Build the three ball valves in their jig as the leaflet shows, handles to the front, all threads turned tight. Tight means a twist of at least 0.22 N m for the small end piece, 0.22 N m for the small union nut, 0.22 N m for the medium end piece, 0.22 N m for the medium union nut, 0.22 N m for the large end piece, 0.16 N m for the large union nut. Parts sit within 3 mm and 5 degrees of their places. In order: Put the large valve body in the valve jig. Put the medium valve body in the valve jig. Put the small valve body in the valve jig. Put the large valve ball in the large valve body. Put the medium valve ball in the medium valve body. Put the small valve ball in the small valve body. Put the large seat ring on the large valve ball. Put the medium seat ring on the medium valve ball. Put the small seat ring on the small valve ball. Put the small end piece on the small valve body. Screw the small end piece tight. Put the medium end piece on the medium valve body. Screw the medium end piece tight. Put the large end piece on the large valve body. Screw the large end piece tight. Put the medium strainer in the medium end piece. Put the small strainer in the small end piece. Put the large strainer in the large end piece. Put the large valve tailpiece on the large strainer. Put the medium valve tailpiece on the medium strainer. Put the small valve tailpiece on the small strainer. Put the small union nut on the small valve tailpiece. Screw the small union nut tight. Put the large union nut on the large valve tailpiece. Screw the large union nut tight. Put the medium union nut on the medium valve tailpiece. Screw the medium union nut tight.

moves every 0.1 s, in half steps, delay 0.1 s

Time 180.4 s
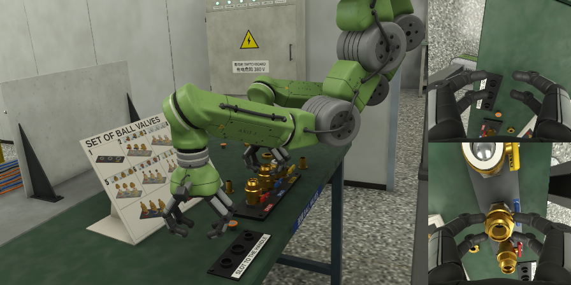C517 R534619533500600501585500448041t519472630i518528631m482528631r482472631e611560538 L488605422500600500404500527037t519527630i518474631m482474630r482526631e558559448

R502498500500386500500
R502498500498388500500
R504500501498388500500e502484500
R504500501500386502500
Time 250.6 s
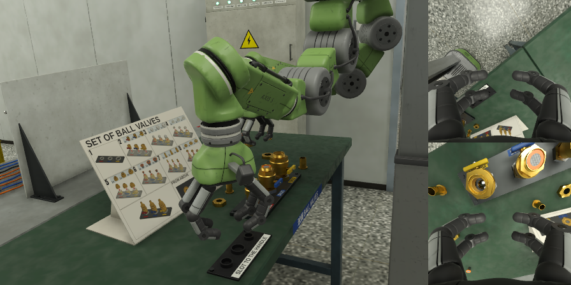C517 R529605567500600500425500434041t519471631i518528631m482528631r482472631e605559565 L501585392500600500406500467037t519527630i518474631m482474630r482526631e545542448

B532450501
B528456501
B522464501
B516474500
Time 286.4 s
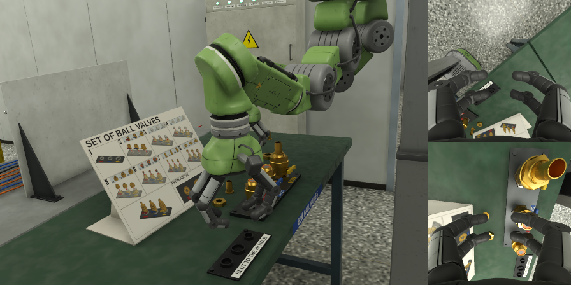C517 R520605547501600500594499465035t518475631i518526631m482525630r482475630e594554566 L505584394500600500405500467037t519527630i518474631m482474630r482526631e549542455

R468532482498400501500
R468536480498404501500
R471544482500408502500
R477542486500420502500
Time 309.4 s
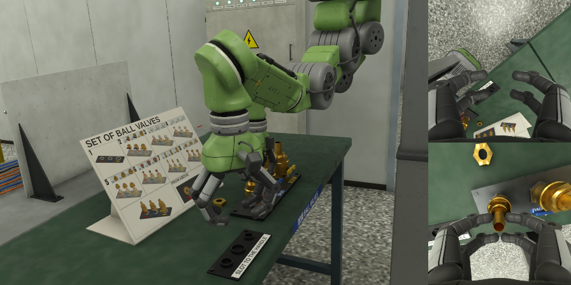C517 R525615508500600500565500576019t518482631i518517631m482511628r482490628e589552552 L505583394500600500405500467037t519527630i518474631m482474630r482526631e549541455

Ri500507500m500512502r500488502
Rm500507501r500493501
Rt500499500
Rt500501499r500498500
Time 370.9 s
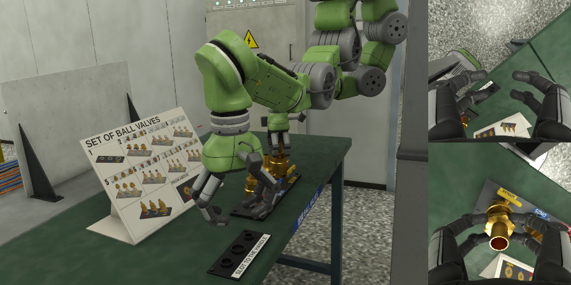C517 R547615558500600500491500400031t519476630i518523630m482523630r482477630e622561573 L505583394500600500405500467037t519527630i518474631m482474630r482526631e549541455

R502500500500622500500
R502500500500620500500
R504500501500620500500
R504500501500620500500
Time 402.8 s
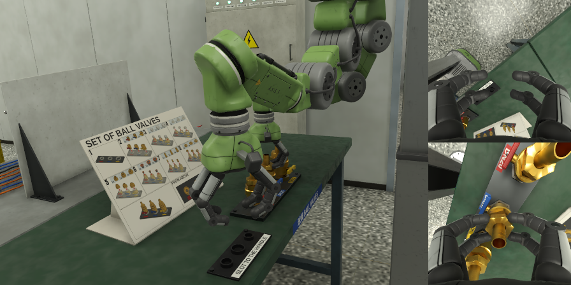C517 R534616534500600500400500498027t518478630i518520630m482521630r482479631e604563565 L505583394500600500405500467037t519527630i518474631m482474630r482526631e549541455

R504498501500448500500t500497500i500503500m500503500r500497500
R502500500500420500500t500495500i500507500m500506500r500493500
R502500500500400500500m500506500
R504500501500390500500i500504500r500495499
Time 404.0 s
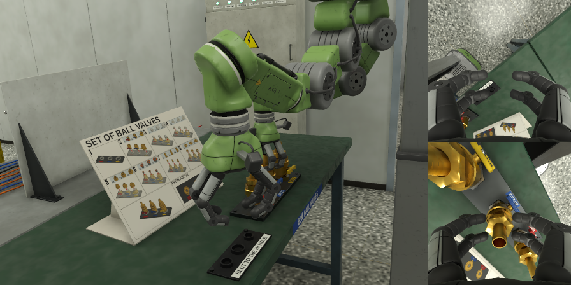C517 R534616534500600500553500415040t518472631i518528631m482528631r482472631e604558565 L505583394500600500405500467037t519527630i518474631m482474630r482526631e549541455

R502500500500386500500
R502500500498386500500
R502498500498388500500
R503498503500388500500
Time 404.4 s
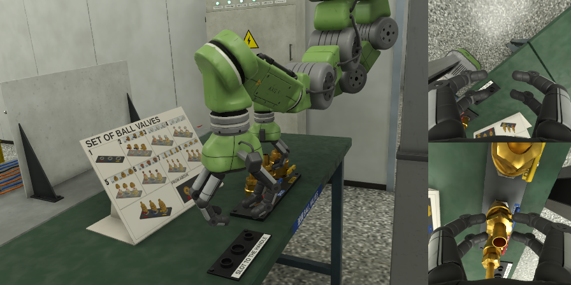C517 R534616533501600500598499482040t518472631i518528631m482528631r482472631e604556565 L505583394500600500405500467037t519527630i518474631m482474630r482526631e549541455

R503500503500386502500
R502500500500386500500
R502498500500386500500
R502498500498386500500
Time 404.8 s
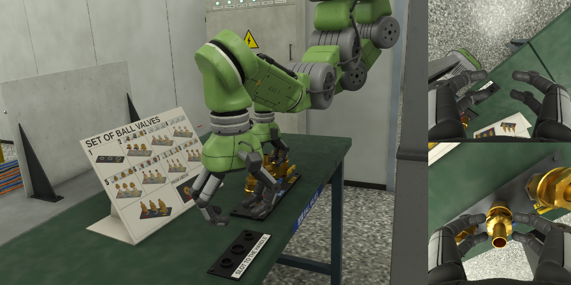C517 R534616533500600501580500560040t518472631i518528631m482528631r482472631e604554566 L505583394500600500405500467037t519527630i518474631m482474630r482526631e549541455

R502500500498388500500
R501500502500388500500
R503500503500386500500
R502498500498386501500e500480500
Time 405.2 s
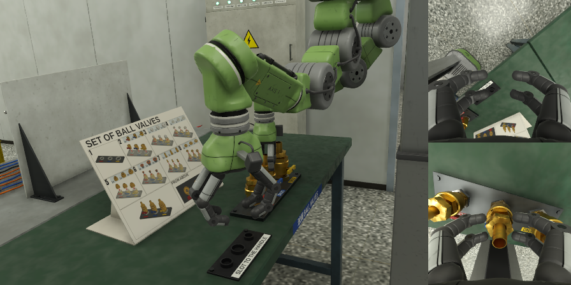C517 R534616534500600500510500600040t518472631i518528631m482528631r482472631e604552566 L505583394500600500405500467037t519527630i518474631m482474630r482526631e549541455

R502498500498394501500
R501498502500432500500
R502498500
hold
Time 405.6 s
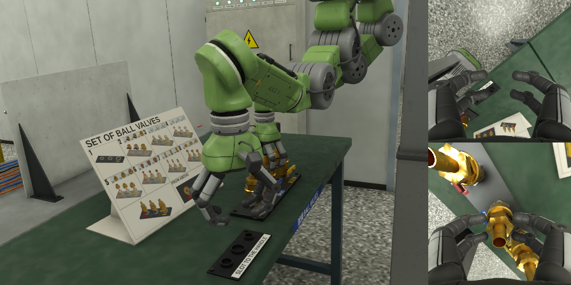C517 R534616534500600500450500587040t518472631i518528631m482528631r482472631e604548566 L505583394500600500405500467037t519527630i518474631m482474630r482526631e549541455

R502500500
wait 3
R503500503
hold
hold
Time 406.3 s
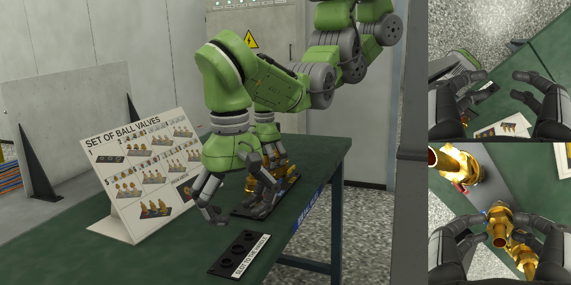C517 R534616534500600500451500587040t518472631i518528631m482528631r482472631e604548566 L505583394500600500405500467037t519527630i518474631m482474630r482526631e549541455

hold
Rt500505500i500494500m500494500r500505500
Rt500510500i500490500m500490500
Rt500504500i500495500m500495500r500505500
R502498500500502500500t501502500i500495500m500495500r500505500
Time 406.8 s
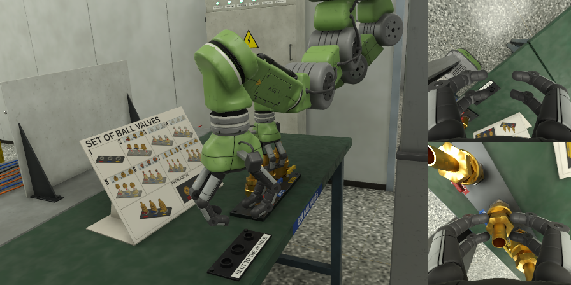C517 R534616534500600500451500587028t518478631i518522631m482522631r482476631e604548566 L505583394500600500405500467037t519527630i518474631m482474630r482526631e549541455

Rt501496500i500500499m500500499r500505500
R502500500500508500500t500498499i500496499m500496499r500503499
R502500500500532502500t500502497i500492496m500492496r500506496
R502500500500562502500t500507496i500487494m500487494r500510494
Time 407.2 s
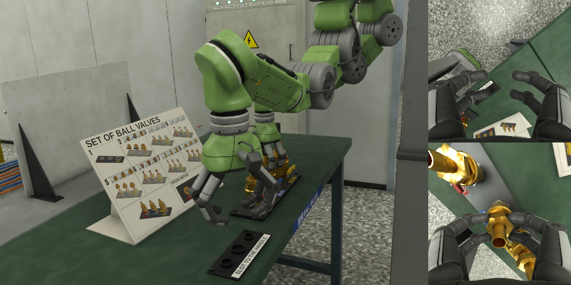C517 R534616534500600500456500590029t518476631i518520630m482521630r482480631e604549566 L505583394500600500405500467037t519527630i518474631m482474630r482526631e549541455

R502500500500592500500t500508496i500486493m500485493r500513493
R502498500500610500500t500507497m500486493
R500498498502618500500
R500498498502620500500
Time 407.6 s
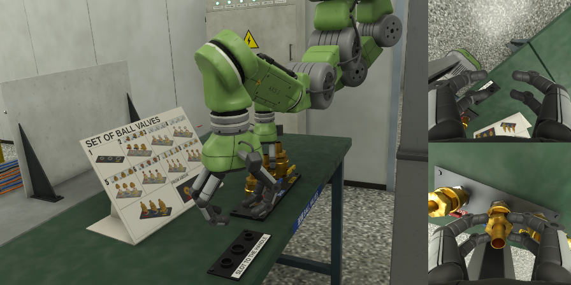C517 R534616534500600500523500597026t519477629i518519630m482520630r482479630e605551566 L505583394500600500405500467037t519527630i518474631m482474630r482526631e549541455

R500498500500622500500
R501498502500622500500
R500498502500620500500
R500498500500620500500
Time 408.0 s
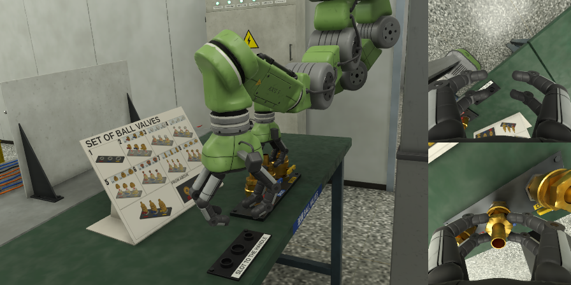C517 R534616534500600500590500544026t519477630i518519630m482520630r482479630e604554566 L505583394500600500405500467037t519527630i518474631m482474630r482526631e549541455

R502500500500620500500
R501498502502620500500
R501498502502620500500
R500500502500620500500
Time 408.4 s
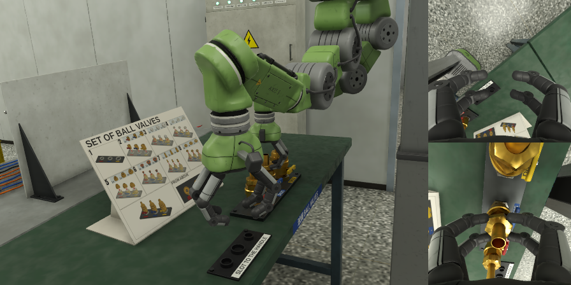C517 R534616534500600501591500459026t519477630i518519630m482520630r482479630e604556566 L505583394500600500405500467037t519527630i518474631m482474630r482526631e549541455

R501500502500620500500
R501500502500620500500
R501500502500622500500
R501498502500622500500
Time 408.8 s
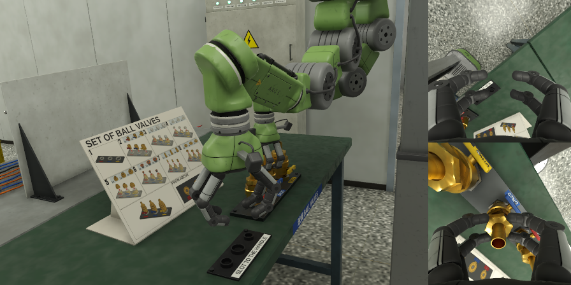C517 R534616533500600500527500404026t519477630i518519630m482520630r482479630e604559565 L505583394500600500405500467037t519527630i518474631m482474630r482526631e549541455

R501498502500620500500
R503500503500620500500
R503498503500620500500
R503498503500620500500
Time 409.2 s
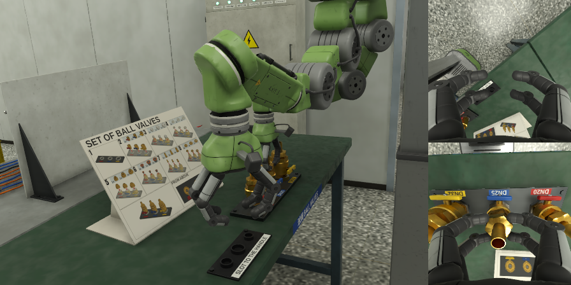C517 R534616533500600500443500418026t519477630i518519630m482520630r482479630e604561565 L505583394500600500405500467037t519527630i518474631m482474630r482526631e549541455

R504500501500620500500
R504498501500614500500
R504498501500582500500
R504498501500544500500
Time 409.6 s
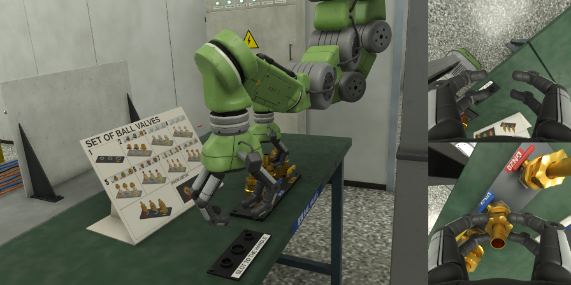C517 R534616534500600499401500487026t519477630i518519630m482520630r482479630e604563565 L505583394500600500405500467037t519527630i518474631m482474630r482526631e549541455

R504498501500516500500t500505498i500489494m500489495r500512494
Rt500504498i500491495m500491496r500509495
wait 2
Rt500502499i500495498m500495498r500505498
R504498499500498500500t500500501i500499500m500499500r500501500
R504498499500496500500t500499500i500501500m500501500r500499500
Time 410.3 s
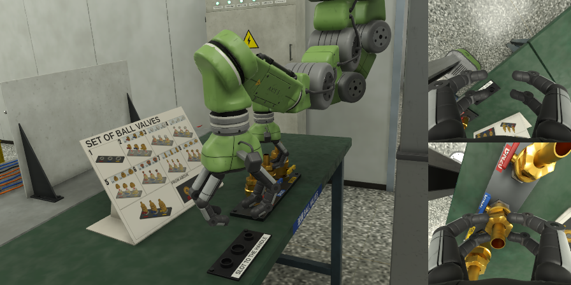C517 R534616534500600499400500498026t519477630i518519630m482520630r482479630e604563565 L505583394500600500405500467037t519527630i518474631m482474630r482526631e549541455

R504500501500492500500t500498500i500502500m500502500r500498500
R504500501500472500500t500497500i500503500m500503500r500497500
R502498500500448500500t500497500i500503500m500503500r500496500e500490500
R502498500500420502500t500496500i500508500m500507500r500494500
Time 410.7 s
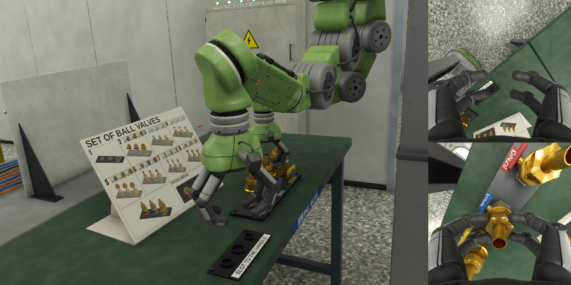C517 R534616534501600499401500484031t519475630i518522631m482522630r482477631e604563565 L505583394500600500405500467037t519527630i518474631m482474630r482526631e549541455

R502498500500400502500i500506500m500505500
R502500500500390500500m500504500
R501500502500386500500
R501500502500386500500t500500501
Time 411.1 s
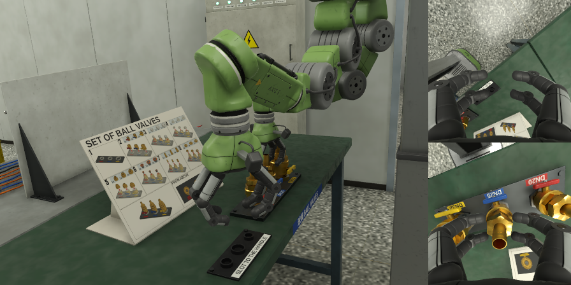C517 R534616533500600500437500422040t519471630i518528631m482528630r482472631e604561565 L505583394500600500405500467037t519527630i518474631m482474630r482526631e549541455

R502498500500386500500
R502498500500386500500
R504500501500386500500
R502498500500388500500
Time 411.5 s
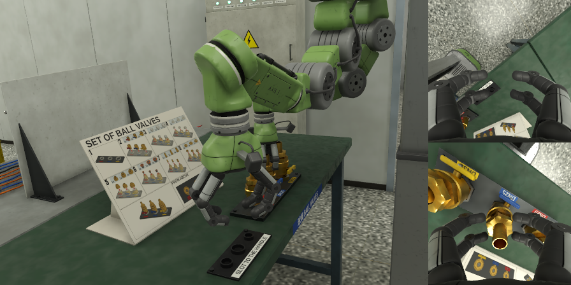C517 R534616534500600500516500401041t519471631i518528631m482528630r482472631e604559565 L505583394500600500405500467037t519527630i518474631m482474630r482526631e549541455

R502498500500388500500
R502500500500386500500
R502500500498386500500
R502498500498386500500e500482500
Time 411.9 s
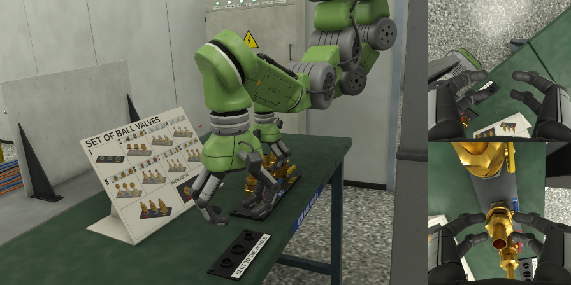C517 R534616534500600500584500445041t519471631i518528631m482528630r482472631e604558565 L505583394500600500405500467037t519527630i518474631m482474630r482526631e549541455

R501498502500388500500
R501498502500388502500
R504500501500386500500
R502500500500386500500
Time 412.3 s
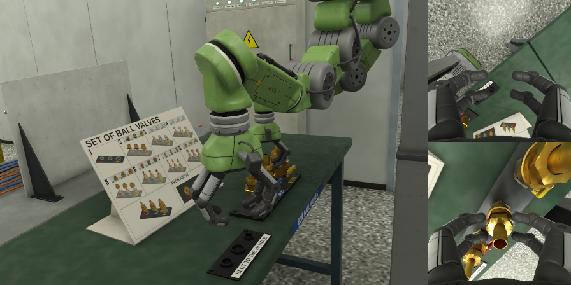C517 R534616534500600500597500524041t519471631i518528631m482528630r482472631e604554566 L505583394500600500405500467037t519527630i518474631m482474630r482526631e549541455

R502500500500386500500
R502498500498386500500
R502498500498386500500
R501500502500388500500
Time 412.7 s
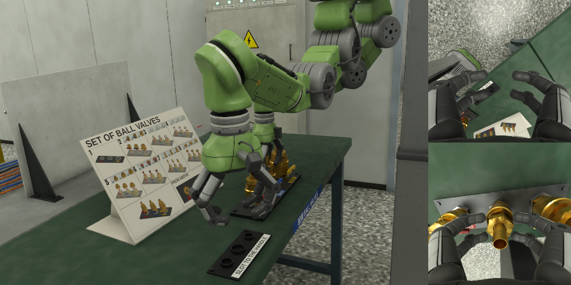C517 R534616533500600500547500588041t519471631i518528631m482528630r482472631e604552566 L505583394500600500405500467037t519527630i518474631m482474630r482526631e549541455

R503500503500388502500
R504498501498386501500
R502498500500394500500
R500498502500432500500
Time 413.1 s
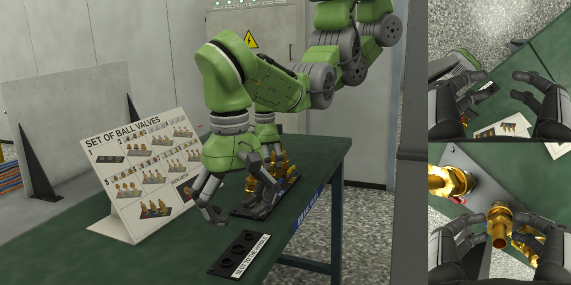C517 R534616534500600500467500594041t519471631i518528631m482528630r482472631e605550566 L505583394500600500405500467037t519527630i518474631m482474630r482526631e549541455

R502500500
hold
R502500500500500500500
hold
hold
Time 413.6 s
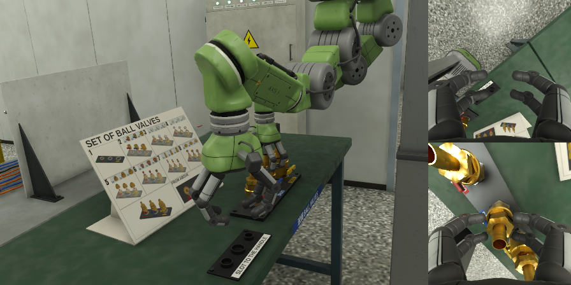C517 R534616534500600500449500586041t519471631i518528631m482528630r482472631e604549566 L505583394500600500405500467037t519527630i518474631m482474630r482526631e549541455

Rt500504500i500497500m500497500r500503500
R502498500500502500500t500506500i500491500m500492500r500508500
Ri500495500m500493500r500510500
R502498500500502500500i500495500r500505500
Rt500502500i500495500m500499500r500505500
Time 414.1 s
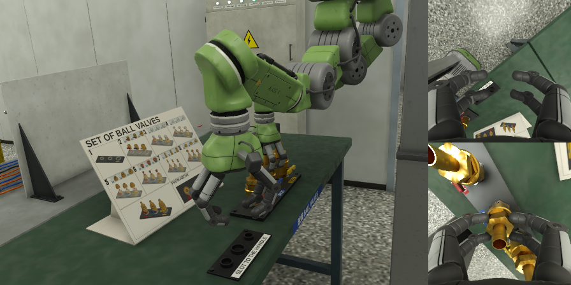C517 R534616534500600500450500586029t519477631i518522631m482522631r482479631e604549566 L505583394500600500405500467037t519527630i518474631m482474630r482526631e549541455

R502498500500502502500m500501500r500500499
Rt500503500
R503498503500508500500t500500499i500497499m500496499r500504499
R503500503500532500500t500504497i500492495m500490496r500510496
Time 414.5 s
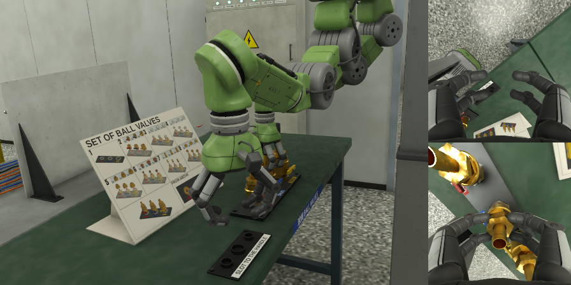C517 R534616534499600500451500587025t519478631i518520631m482523631r482479630e605549566 L505583394500600500405500467037t519527630i518474631m482474630r482526631e549541455

R502500500500562500500t500505496i500489494m500488495r500512495
R502500500500590500500
R502500500500610500500t500506497i500488494r500512495
R502500500500618500500i500487493m500488495r500514494
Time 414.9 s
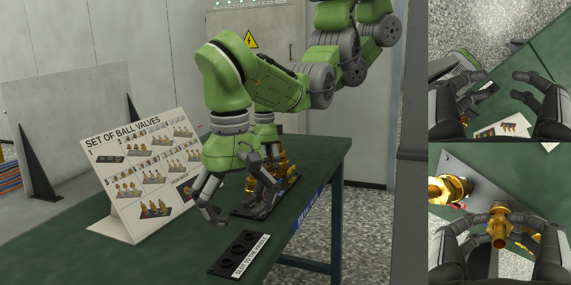C517 R534616534500600500500500600025t519478630i518520631m482521630r482480630e604551566 L505583394500600500405500467037t519527630i518474631m482474630r482526631e549541455

R502500500500620500500t499508496i500486492m500486493r500515493
R502500500502620500500i500485492r500516493
R502500500502620500500
R502500500502620500500r500515493
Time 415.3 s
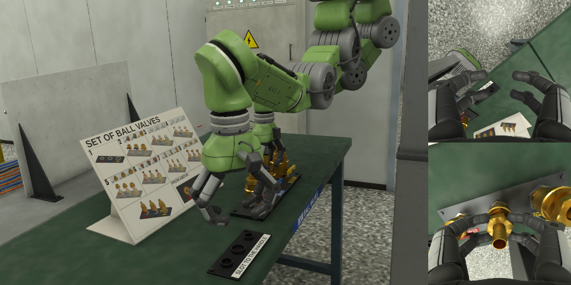C517 R534616534500600500577500564025t518478630i518520631m482521630r482480630e604554566 L505583394500600500405500467037t519527630i518474631m482474630r482526631e549541455

R502500500500618500500e500504500
R502500500500602500500
R502500500500582500500
R502500500502568500500
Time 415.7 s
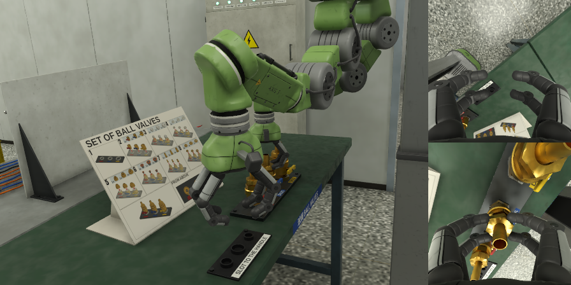C517 R534616534500600500600500491025t518478630i518520631m482521630r482480630e604555566 L505583394500600500405500467037t519527630i518474631m482474630r482526631e549541455

R502500500502560500500
R502500500500558500500
R502500500500556500500
R502500500500556500500
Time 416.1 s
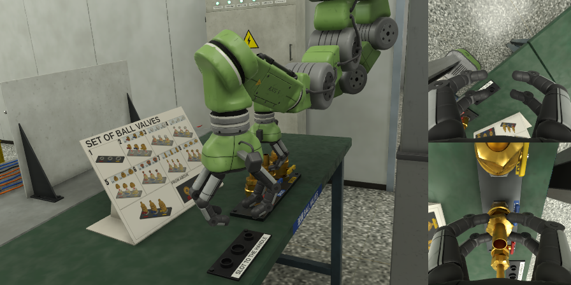C517 R534616534500600500586500448025t518478631i518520631m482521630r482480630e604556566 L505583394500600500405500467037t519527630i518474631m482474630r482526631e549541455

R502500500500556500500
R502500500500558500500
R502500500500558500500
R502500500500556500500
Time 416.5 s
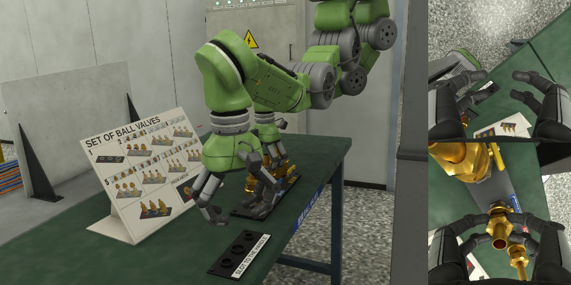C517 R534616534500600500557500418025t518478631i518520631m482521630r482480630e604558566 L505583394500600500405500467037t519527630i518474631m482474630r482526631e549541455

R502500500500556500500
R502500500500558500500
R502500500500558500500
R502500500500558500500
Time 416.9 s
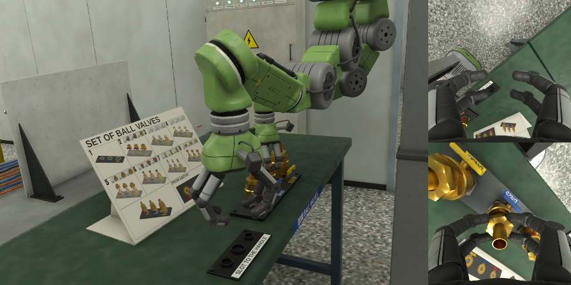C517 R534616534500600500519500402025t518478631i518520631m482521630r482480630e604559566 L505583394500600500405500467037t519527630i518474631m482474630r482526631e549541455

R502500500500558498500
R502500500500558498500i500484491
R502498500500556500500
R502500500500490500500
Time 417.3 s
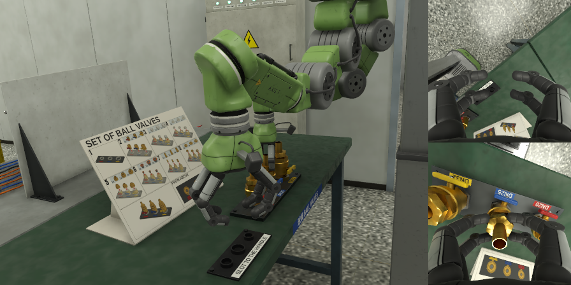C517 R534616534500600500478500402025t518478631i518519631m482521630r482480630e604560565 L505583394500600500405500467037t519527630i518474631m482474630r482526631e549541455

hold
hold
hold
hold
R502496500500504500500
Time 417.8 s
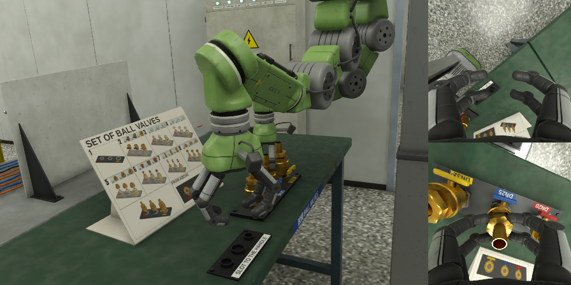C517 R534616534500600500487500401025t518478631i518519631m482521630r482480630e604560565 L505583394500600500405500467037t519527630i518474631m482474630r482526631e549541455

R502494500500506500500
R502494500498508501500
R502494500498508501500
R502494500500508500500
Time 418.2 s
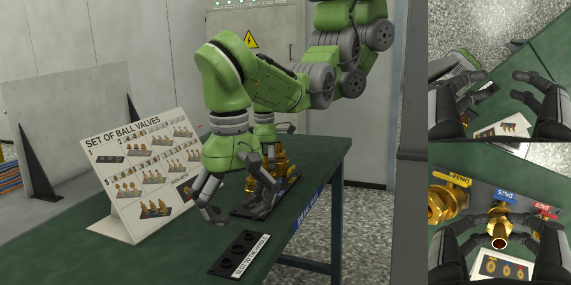C517 R534616533500600500483500401025t518478631i518519631m482521630r482480631e604560566 L505583394500600500405500467037t519527630i518474631m482474630r482526631e549541455

R502494500500508500500
R502494500500510500500
R502494500500512500500
R502494500500512500500i499485491m499487494r499515493
